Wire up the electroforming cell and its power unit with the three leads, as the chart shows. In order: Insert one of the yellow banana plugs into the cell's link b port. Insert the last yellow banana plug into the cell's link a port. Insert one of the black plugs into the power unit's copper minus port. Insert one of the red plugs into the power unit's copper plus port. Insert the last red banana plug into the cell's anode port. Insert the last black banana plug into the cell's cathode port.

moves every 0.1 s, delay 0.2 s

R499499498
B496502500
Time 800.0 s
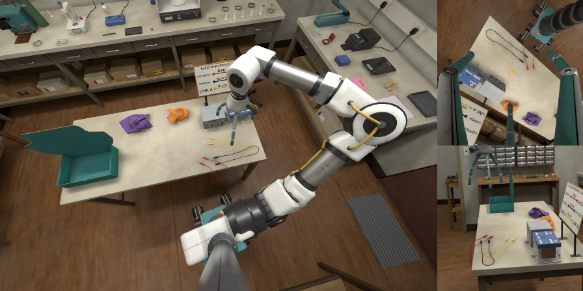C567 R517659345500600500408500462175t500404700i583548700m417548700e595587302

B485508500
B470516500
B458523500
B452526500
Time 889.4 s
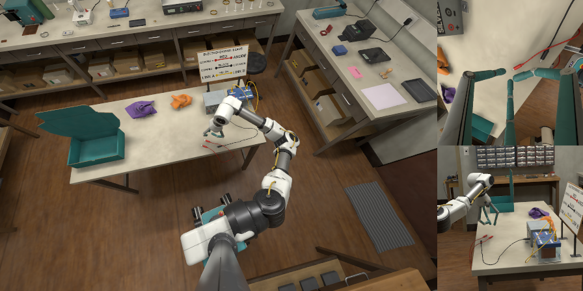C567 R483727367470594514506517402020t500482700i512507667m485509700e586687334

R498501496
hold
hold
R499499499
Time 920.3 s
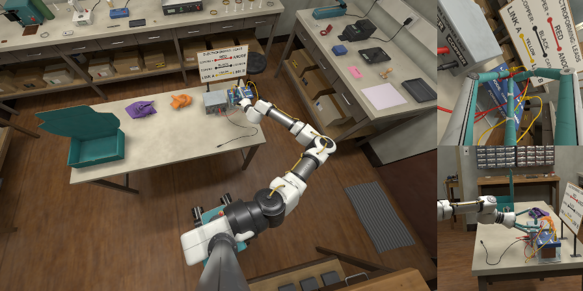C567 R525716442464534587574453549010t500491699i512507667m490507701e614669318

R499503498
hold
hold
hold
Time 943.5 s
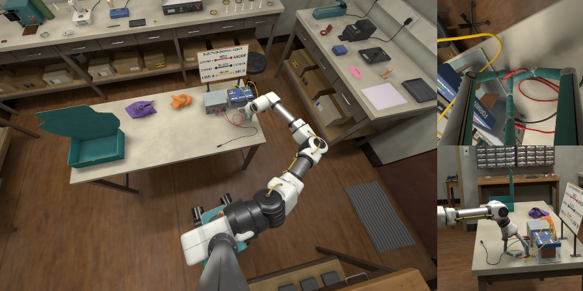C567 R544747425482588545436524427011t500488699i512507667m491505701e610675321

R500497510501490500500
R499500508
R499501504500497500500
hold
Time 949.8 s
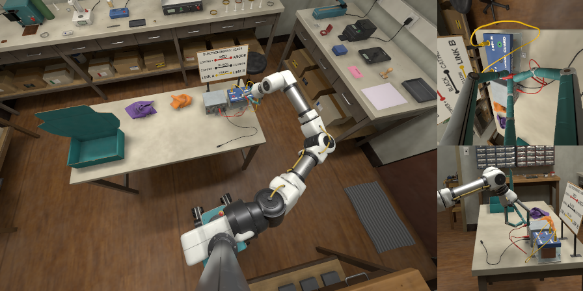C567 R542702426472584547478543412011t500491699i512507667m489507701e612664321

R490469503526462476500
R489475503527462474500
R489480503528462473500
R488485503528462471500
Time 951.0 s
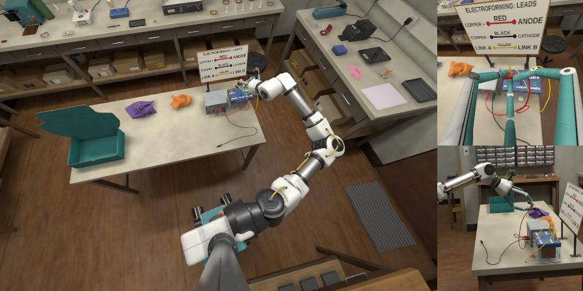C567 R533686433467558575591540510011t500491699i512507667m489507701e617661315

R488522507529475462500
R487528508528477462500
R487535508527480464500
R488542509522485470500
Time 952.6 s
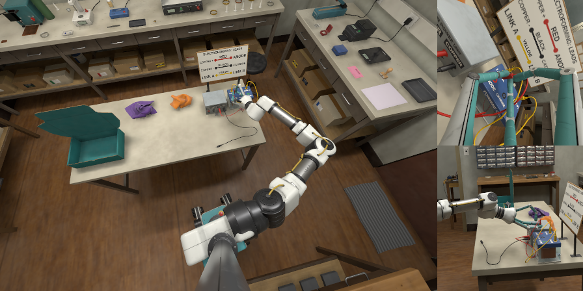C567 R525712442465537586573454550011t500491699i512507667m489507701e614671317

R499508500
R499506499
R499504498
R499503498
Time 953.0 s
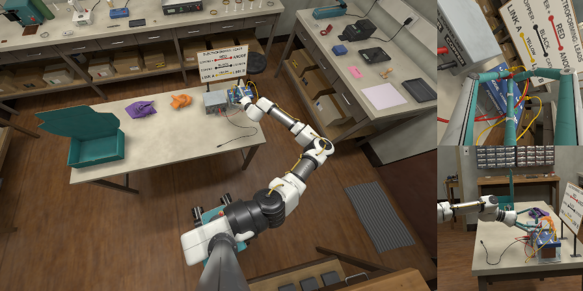C567 R525716442465537586573454550011t500491699i512507667m489507701e613672318

R498502498
R497502498
hold
hold
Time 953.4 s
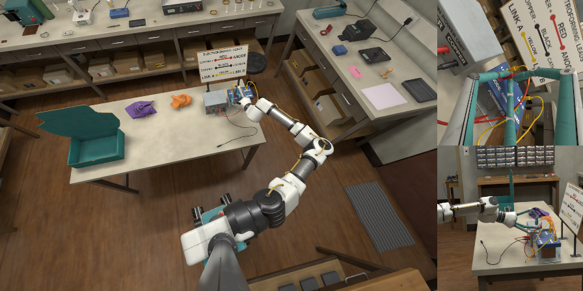C567 R525717442465537586573454550010t500492699i512507667m489507701e613673318

hold
R499502497
R498504497e500498501
hold
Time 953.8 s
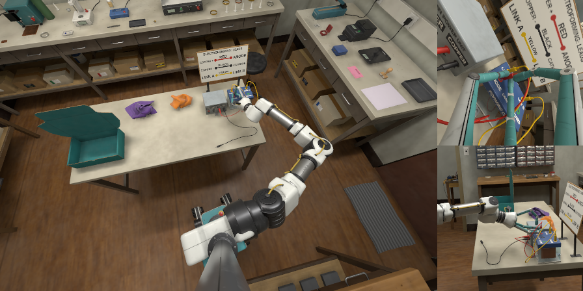C567 R524717442465537586573454550010t500492699i512507667m490508701e613673318

hold
hold
hold
hold
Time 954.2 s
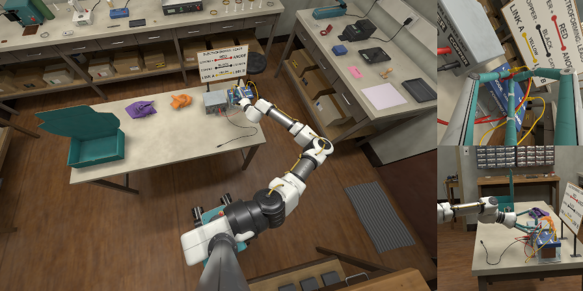C567 R524717442464536586573454550010t500493699i512507667m491509701e613672318

R499502499497500498500
R499501500495500498500
R499501501493500497500
R499500502492500497500
R499500502491500496500
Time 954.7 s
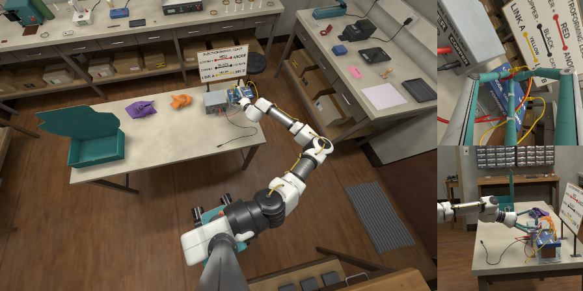C566 R524717442465539585573454551010t500493699i512507667m491509701e613672319

R499500501491500496500
hold
R499501499
hold
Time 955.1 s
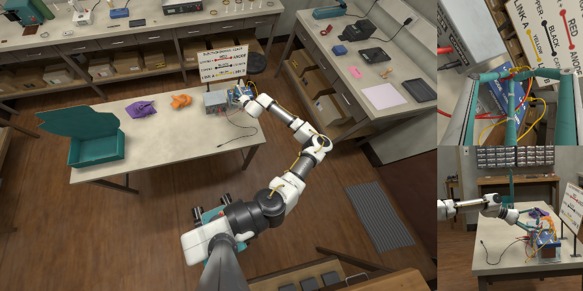C567 R524717443467548581571456555010t500493699i512507667m491509701e611669321

hold
hold
R500503498503500501500
R500504496507500503500
R501505495510500504500
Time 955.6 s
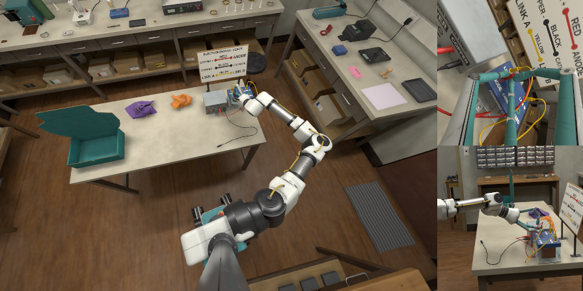C567 R524717443467549581571456556010t500493699i512507667m491509701e611669322

R501505494511500505500
R501506494511500505500
R501506494511500504500
R501505495508500503500
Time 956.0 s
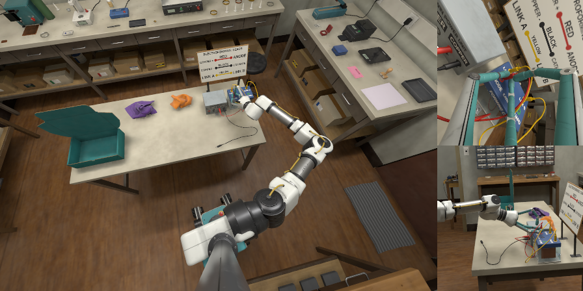C567 R524717442465539585573454551010t500493699i512507667m491509701e613672319

hold
hold
hold
hold
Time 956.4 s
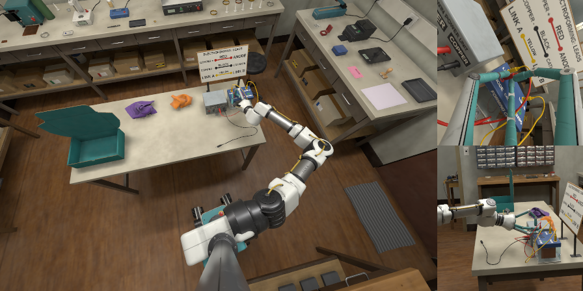C566 R524717442464531588574452547010t500493699i512507667m491509701e614674317

hold
R499501500496500498500
R499500501493500497500
R499499503490501496500
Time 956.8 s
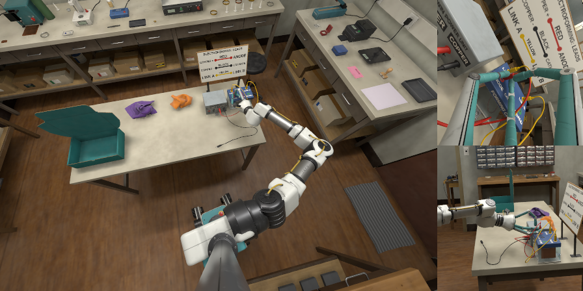C566 R524718442464531588574452547010t500493699i512507667m491509701e614674317

R498499503488500495500
R498499503487500495500
R498499502488500495500e492487511
R498500501491500496500
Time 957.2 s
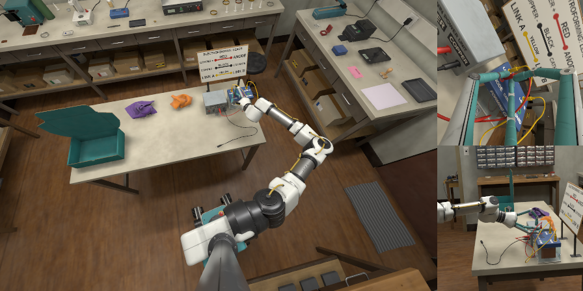C566 R524717443466542584572454552010t500493699i512507667m491509701e612671320

hold
hold
hold
hold
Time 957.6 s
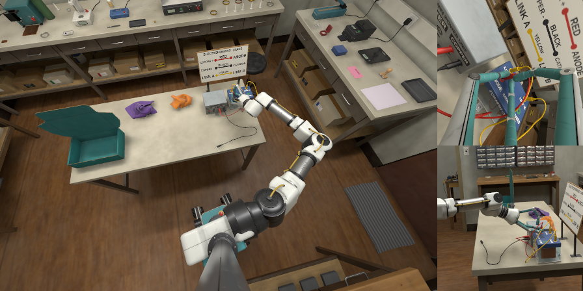C567 R524718443467549581571456555010t500493699i512507667m491509701e611669322

hold
R501503498503500501500
R501504496506500503500
R502505495509500504500
R501506494511500504500
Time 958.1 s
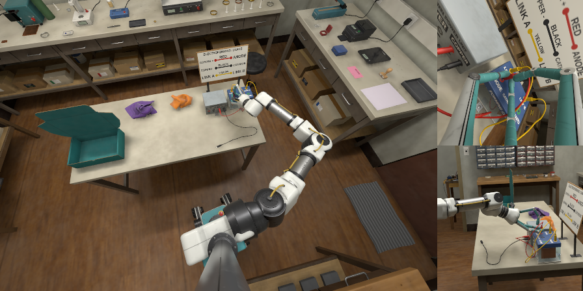C567 R524718443467548581571456555010t500493699i512507667m491509701e611669322

R501507494512500504500
R501507494511500504500
R501505495508500504500
R501504497505500502500
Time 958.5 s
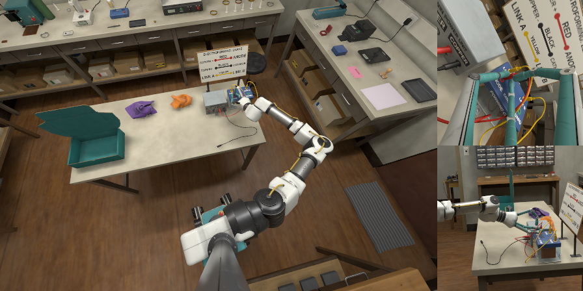C566 R524718443465536586573453550010t500493699i512507667m491510701e613672319

hold
hold
hold
hold
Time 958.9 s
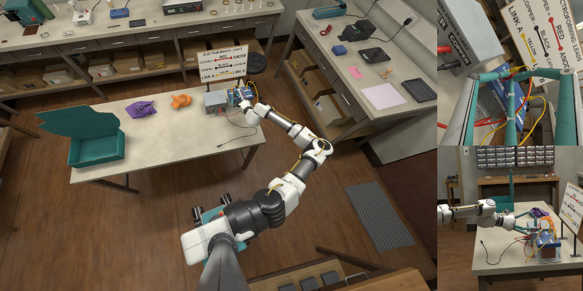C567 R524719442464530588574452547010t500493699i512507667m491509701e614674317

R499500499498500499500
R499500500496500499500
R499499500495500498500
R499499501494500498500
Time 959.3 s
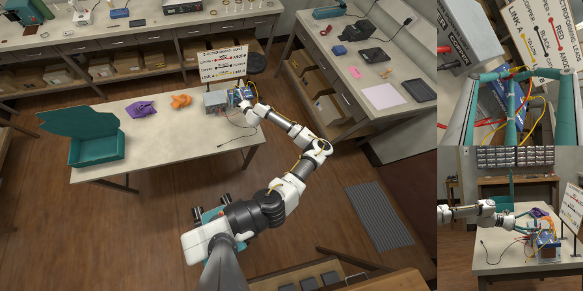C567 R524719442464532588574452547010t500493699i512507667m491509701e613673318

hold
hold
hold
hold
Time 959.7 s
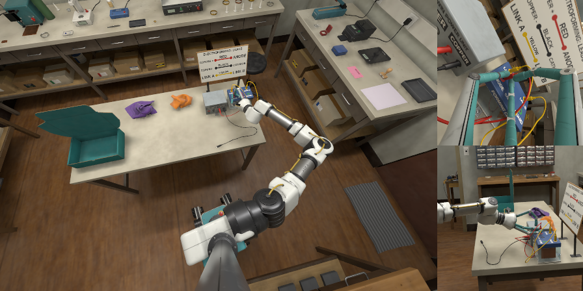C567 R524719442464536586573453550010t500493699i512507667m491509701e613672319

hold
Rt500491500m500500501
Rt500491499m500500501
Rm499500500
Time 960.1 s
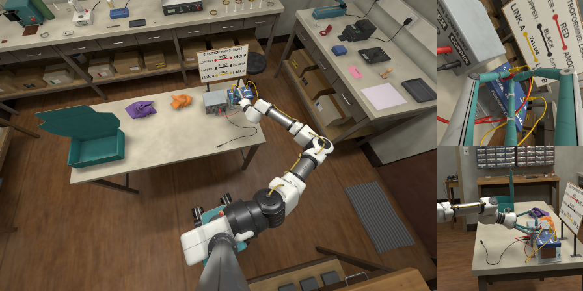C567 R524718442464537586573454550011t500491699i512507667m491509701e613671319

Rt500496500
Rt500500501m500500499
Rt500502501
hold
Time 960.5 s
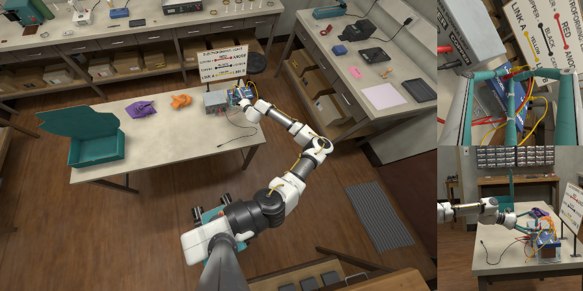C567 R524719442465537586573454550017t500483698i512507667m490510701e613672319

Rt500502500
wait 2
R500493499
R500489499
R501484499
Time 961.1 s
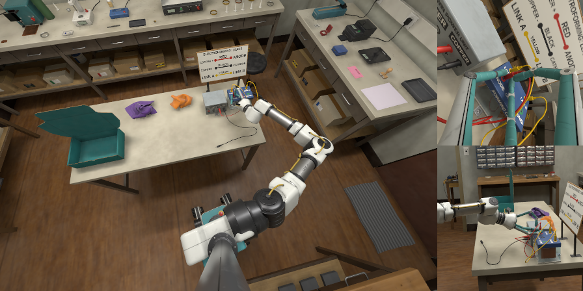C567 R524719442465537586573454550014t500486699i512507667m491510701e613671318

R500484499t500499500m498499499
R500487499
hold
Rm499500500
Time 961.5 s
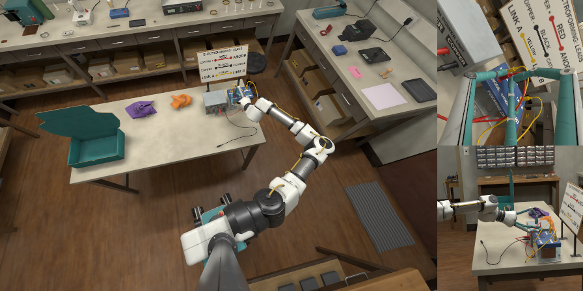C567 R524715442465537586573454550015t500485699i512507667m490508700e613670318

Rt500500501m498500500
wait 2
Rt500509500m507495499
hold
Rt500506500
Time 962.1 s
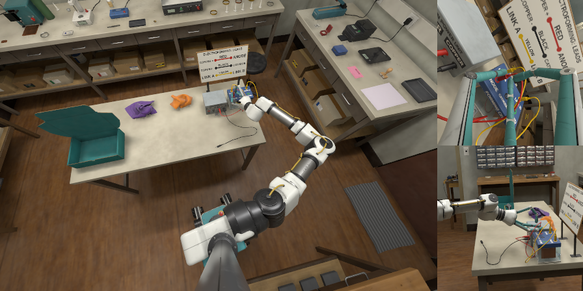C567 R524714442465537586573454550016t500486700i512507667m488508700e614670318

Rt500506499m506494499
Rt500508498m509491498
Rt500509497m512489497
Rt500510496m514486495
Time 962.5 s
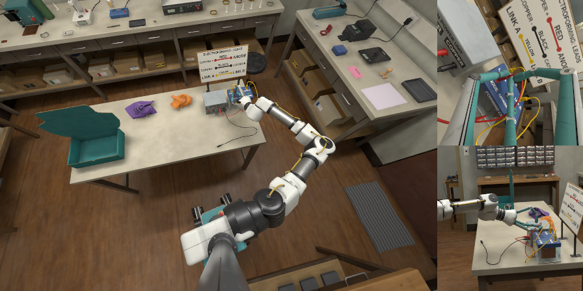C567 R524714442465537586573454550008t500492700i512507667m492506701e614670318

Rt500511495m515484492
Rt500512494m513483492
hold
hold
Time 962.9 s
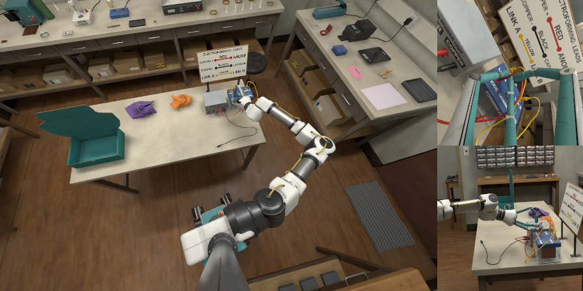C567 R525714442465537586573454550007t500492700i512507667m493506702e614670318

R499501498
R500504498
R500507497
R500509497
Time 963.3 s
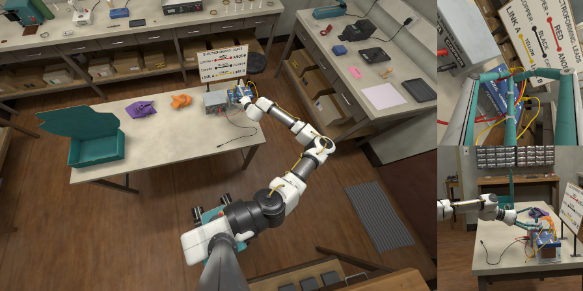C567 R524714442465537586573454550007t500493699i512507667m494506702e613670318

R500511497t500500502m501494496
R501512497t500499503m498492496
R501512497t500498504m497488495
Rt500497503m501482494
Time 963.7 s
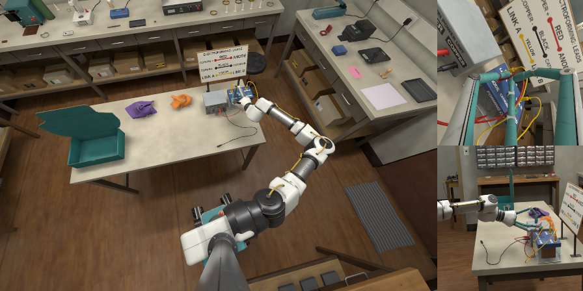C566 R524715442464536586573454550007t500495699i512507667m493508701e614670319

Rt500495502m504478495
Rt500495500m506476496
hold
hold
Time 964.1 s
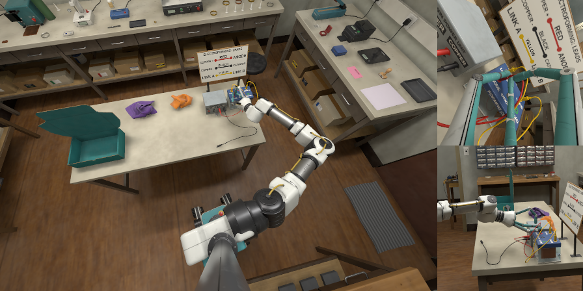C566 R525715443464535586573453549008t500492702i512507667m493505698e614671319

hold
R501513498
R501515498
hold
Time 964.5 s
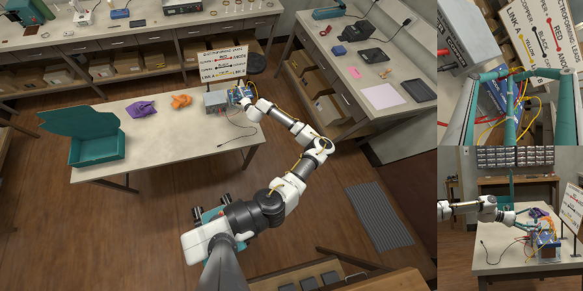C566 R525715443464535587574454549008t500489701i512507667m494503699e614671320

R501515498
Rt500506498m501500500
Rt500510496
Rt500511496m500498500
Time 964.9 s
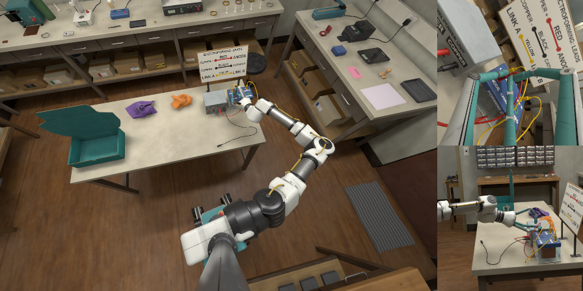C566 R525715443464535587574454549007t500491700i512507667m494505700e614671320

Rm501489498
Rt500489501m496496499
R503508499t500488500m492497499
Rt500488500m489499499
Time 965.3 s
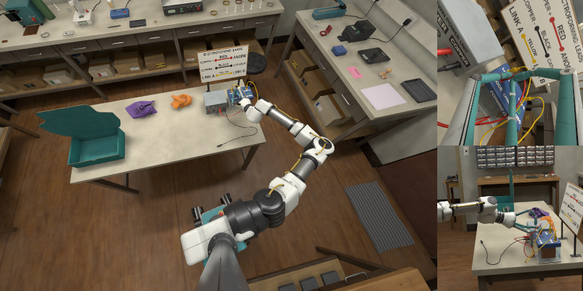C566 R525717443464535586573454550007t500496698i512507667m494511700e614671319

Rt500485501m491503501
Rt500492501m498503500
Rt500499501m501500500
Rt500505501
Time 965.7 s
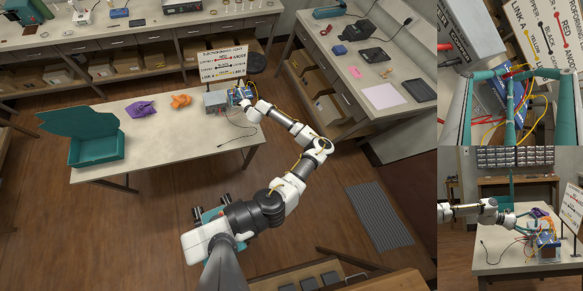C567 R525719441464537586573454550025t500477699i512507667m484511700e614671318

Rm501498500
Rt500502500
hold
hold
R501496490
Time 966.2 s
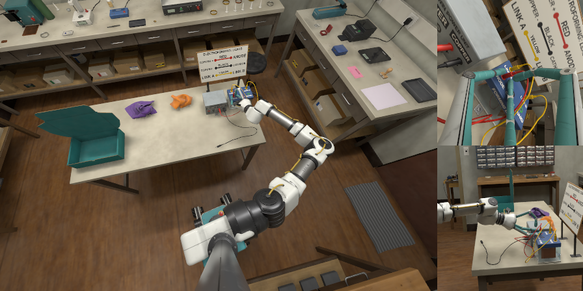C567 R525719441465537586573454550020t500482699i512507667m485509700e613671318

R502493480
R500491464
R497490450499500500500
R492491442492501504500
R489493439485503509500
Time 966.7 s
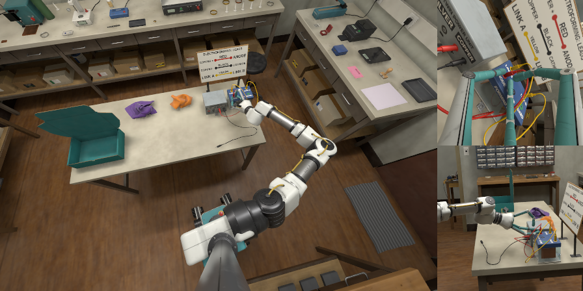C567 R525718435465537586573454550020t500482699i512507667m485509700e617669314

R486494441478504514500
R484497443473506516500
R483499446470507517500
R483500449468509517500
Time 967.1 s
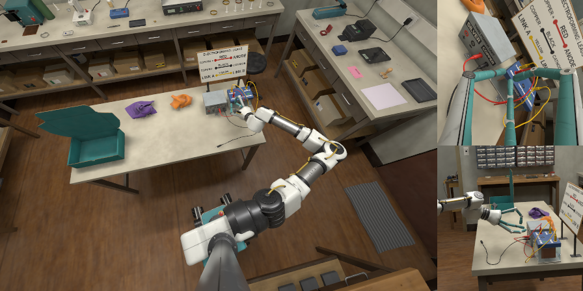C567 R522716417463546581578469553020t500482699i512507667m485509700e622664309

R482501451467510516500
R482501453467511515500
R482501455466513514500
R482502456466514512500e493501510
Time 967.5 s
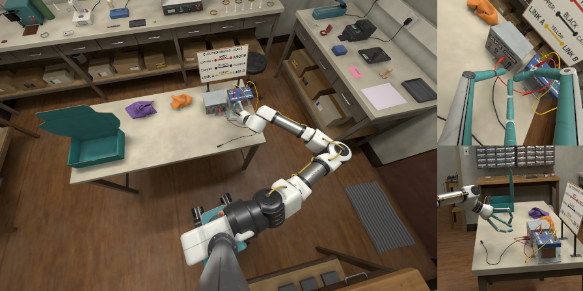C567 R518718401461564566586501550020t500482699i512507667m485509700e622663309

R482503457466516511500
R482504459466517509500
R481505460465518507500
R482505461465519505500
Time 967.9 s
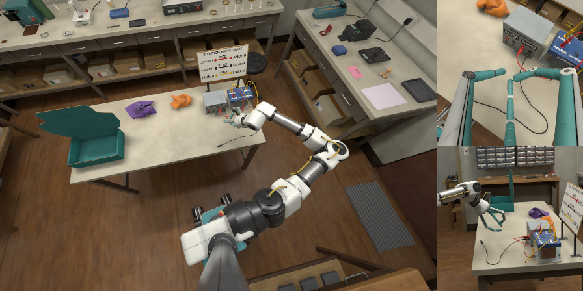C567 R512720387460579546591528531020t500482699i512507667m485509700e619664313

R481505463465520503500
R482506464465521502500
R482507465465522500500
R483508468465523498500
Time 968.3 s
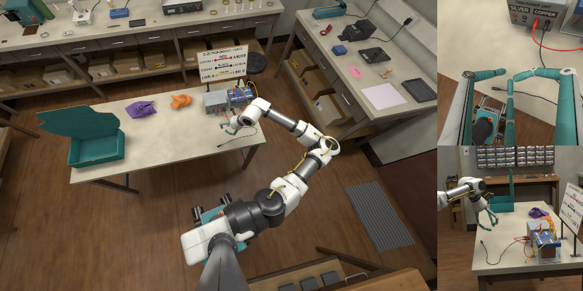C567 R507723374462590523592539499020t500482699i512507667m485509700e613668320

R484508471467522495500
R486509476471520494500e475510520
R490509482477516494500
R493507487483512495500
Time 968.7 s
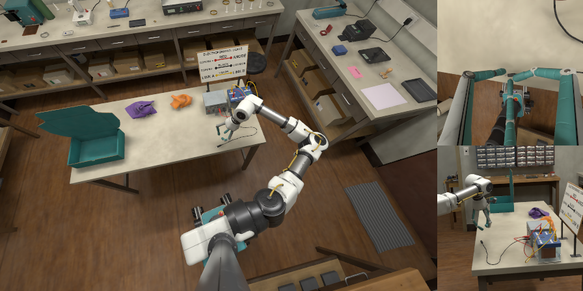C567 R503726362467594497588530465020t500482699i512507667m485509700e604672327

R496504492489507497500
hold
hold
hold
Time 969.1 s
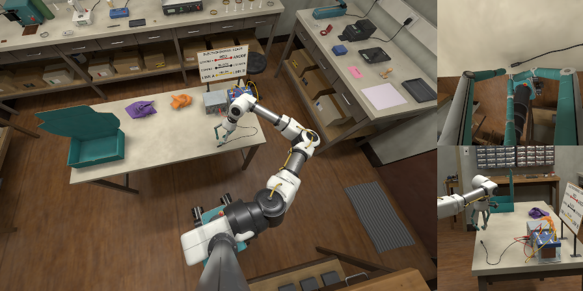C567 R501728358470594484584518449020t500482699i512507667m485509700e601673329

hold
R501510499500502500500
R502521500500503500500
R504533500500505500500
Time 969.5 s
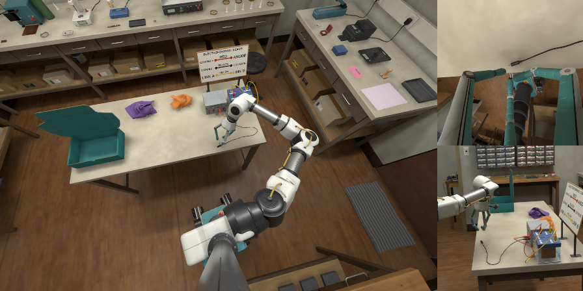C567 R501729357470594483584517448020t500482699i512507667m485509700e601673329

R504539500501506500500
R502539500
R501534499501503500500
R500525499
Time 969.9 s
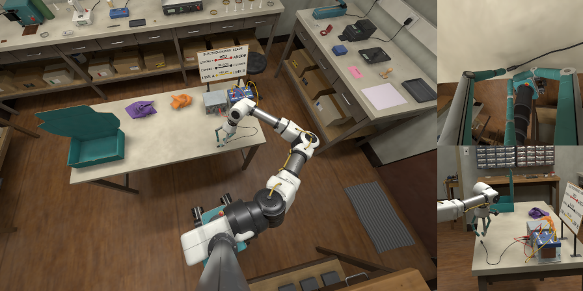C567 R502740358469594485581517444020t500482699i512507667m485509700e602676327

R500518499
hold
hold
hold
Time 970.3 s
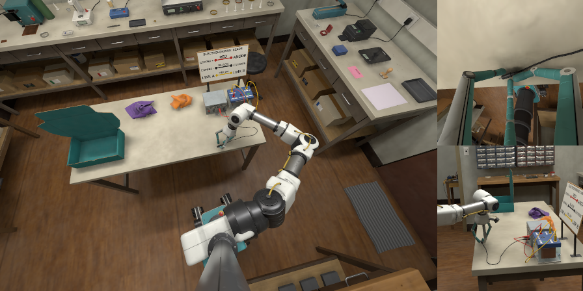C567 R502747358469594485580517443020t500482699i512507667m485509700e603679326

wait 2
Rt500509500m507495500
hold
Rm508495499
Rt500505500m510494498
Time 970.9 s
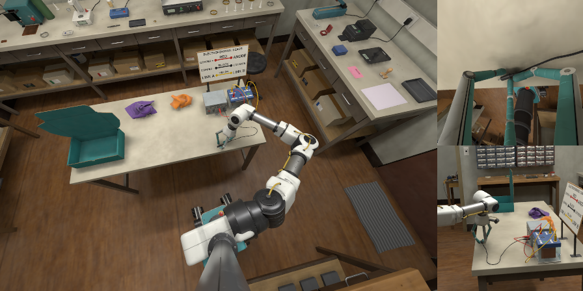C567 R502747358469594485580517443014t500487699i512507667m488507700e603679326

R499500499t500507499m513493496
Rt500509498m514492495
Rt500511497m516491494
Rt500512496m516489493
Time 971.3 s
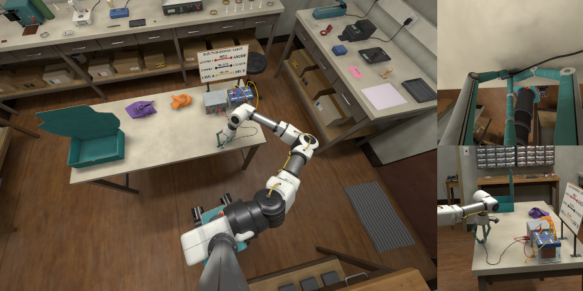C567 R502747358469594485580517443011t500490701i512507667m490507701e603679326

Rt500512495m515488493
Rm514486493
hold
hold
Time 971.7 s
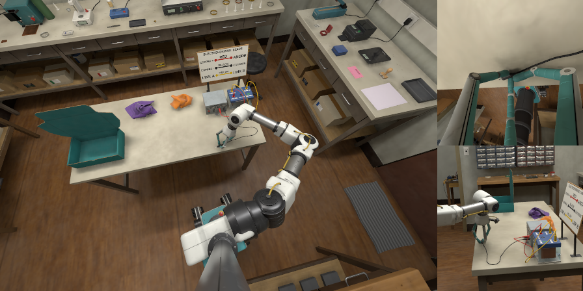C567 R502747358469594485580518443010t500492700i512507667m491508701e603679326

R502492501
R505482503
R511471509504497501500
R517464515509493503500
R524463521517487505500
